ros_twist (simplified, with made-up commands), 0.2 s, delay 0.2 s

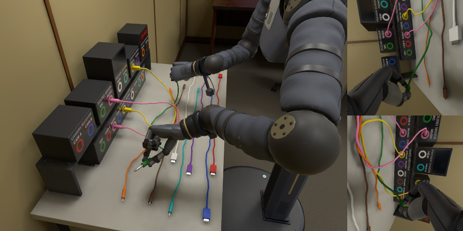R 437 -122 124, 35 -71 -61, 91 41 4, 2, tips 14 34 125, 16 57 127, 6 44 63, -10 43 56, -22 42 51. L 429 363 131, 44 66 -61, -84 54 -4, 2, tips 14 -34 124, 16 -57 126, 7 -45 63, -10 -43 56, -22 -42 51. Base. Camera 265 830 673, 15 -77 -61, -98 -19 0

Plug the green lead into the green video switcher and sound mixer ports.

right_twist: {linear: {x: -0.014, y: 0.105, z: 0.040}, angular: {x: -0.02, y: 0.04, z: 0.60}}
right_gripper: {position: 0.000}
right_thumb: {thumb_x: -0.005, thumb_y: -0.040, thumb_z: 0.015}
right_index: {index_x: -0.009, index_y: 0.040, index_z: 0.016}
right_middle: {middle_x: 0.000, middle_y: 0.000, middle_z: 0.000}
right_ring: {ring_x: 0.000, ring_y: 0.000, ring_z: 0.000}
right_little: {little_x: 0.002, little_y: 0.001, little_z: -0.003}
left_twist: {linear: {x: -0.017, y: -0.084, z: 0.039}, angular: {x: 0.06, y: 0.00, z: -0.73}}
left_gripper: {position: 0.001}
left_thumb: {thumb_x: -0.006, thumb_y: 0.045, thumb_z: 0.020}
left_index: {index_x: -0.005, index_y: -0.043, index_z: 0.019}
left_middle: {middle_x: 0.000, middle_y: 0.000, middle_z: 0.000}
left_ring: {ring_x: -0.002, ring_y: -0.005, ring_z: -0.008}
left_little: {little_x: 0.000, little_y: 0.000, little_z: 0.000}
cmd_vel: {linear: {x: 0.000, y: 0.000}, angular: {z: 0.00}}
